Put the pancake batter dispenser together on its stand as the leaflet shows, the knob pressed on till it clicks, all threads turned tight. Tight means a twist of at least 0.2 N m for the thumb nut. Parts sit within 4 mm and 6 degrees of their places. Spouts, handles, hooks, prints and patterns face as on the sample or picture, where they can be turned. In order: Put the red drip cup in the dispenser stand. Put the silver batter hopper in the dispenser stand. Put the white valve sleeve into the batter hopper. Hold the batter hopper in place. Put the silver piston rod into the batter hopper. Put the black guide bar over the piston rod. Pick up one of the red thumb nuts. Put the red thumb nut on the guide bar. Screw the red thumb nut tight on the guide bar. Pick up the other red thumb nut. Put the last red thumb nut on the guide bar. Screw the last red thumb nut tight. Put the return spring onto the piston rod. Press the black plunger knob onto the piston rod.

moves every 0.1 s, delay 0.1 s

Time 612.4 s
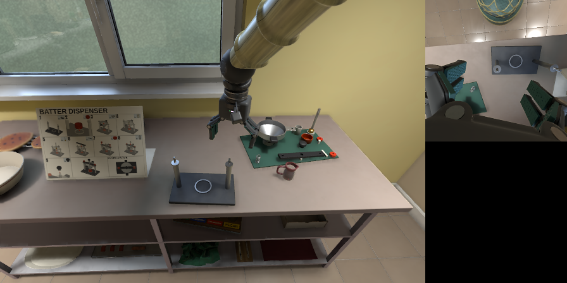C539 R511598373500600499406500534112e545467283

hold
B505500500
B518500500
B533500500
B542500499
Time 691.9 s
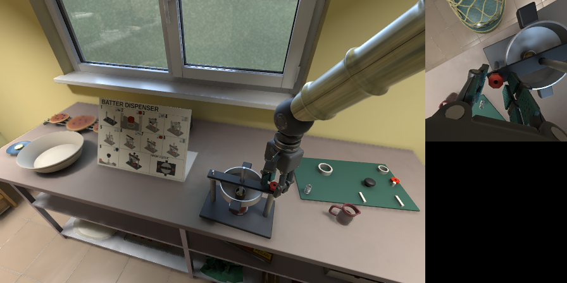C539 R541618345501600498430502571041e586471279

R500500500499442501500e549526507
R499500500500442501500
R500500500500442501500e543529506
R500500500499442501500
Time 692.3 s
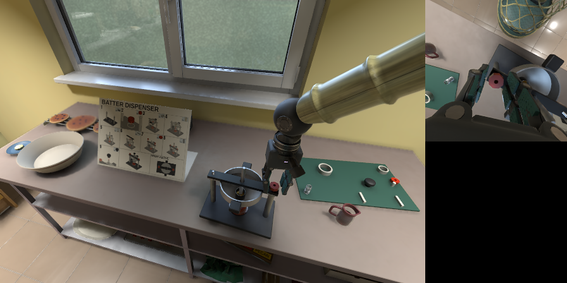C539 R541618345501600498401501489041e607483281

R500500500499443501500e538531506
R499500500500444502500
R499500500500444502500e530529505
R499500500500445501500
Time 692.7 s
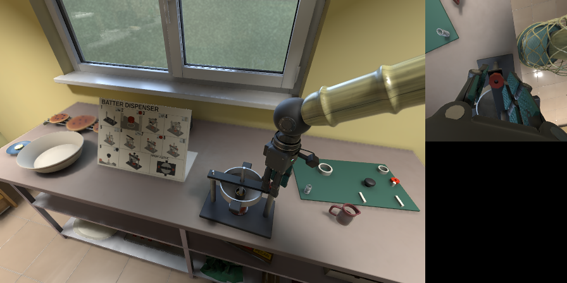C539 R541618345501600498444498417041e622496283

R500501500500446501500e522526505
R500501500500450501500
R500500500500455501460e515522504
R499499500500471500500
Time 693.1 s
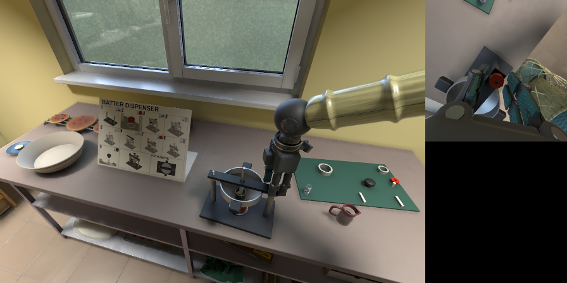C539 R542618345501600498520498402041e630506285

R499500500500489500500
hold
R499500500500502500500
R499500500500517500500
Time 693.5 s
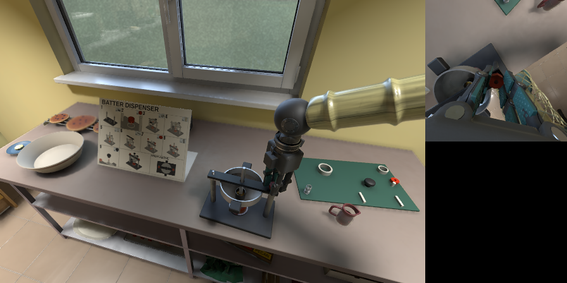C539 R541618345501600498537498407024e631507285

R499500500500536499500e489486498
R499500500500547499500
R499500500500552499500e480476497
R499500500500554499500
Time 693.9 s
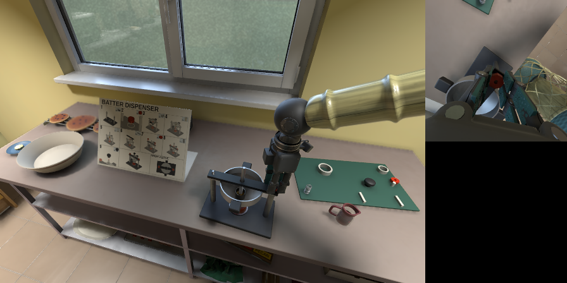C539 R541618345500600498482498402024e624499284

R499500500500555499500e473473496
R499500500500556498500
R499500500500557498500e465471496
R499500500500559498500
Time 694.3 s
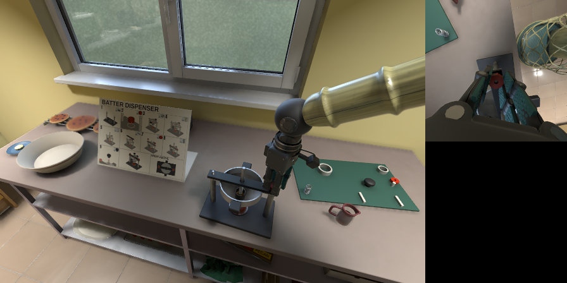C539 R541618345500600498414499449024e612487282

R499500500500559498500e457470495
R499501500500559497500
R499501500500559497500e448472496
R499501500499558497500
